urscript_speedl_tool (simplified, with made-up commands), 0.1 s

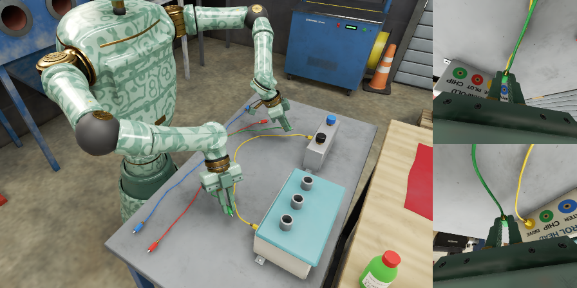R 22 679 487, 21 86 -46, 91 0 41, 13. L 256 679 856, 50 86 -8, 15 0 99, 13. Base. Camera 747, -1 67 75, 100 2 0

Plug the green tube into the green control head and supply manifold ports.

right: speedl(in_tool([-0.004, 0.090, -0.010, -0.35, 0.00, -0.62]), a=5)
right: rq_move(254)
left: speedl(in_tool([-0.007, -0.124, -0.002, 0.28, 0.01, 0.49]), a=5)
left: rq_move(255)
set_base([0.000, 0.000, 0.00])
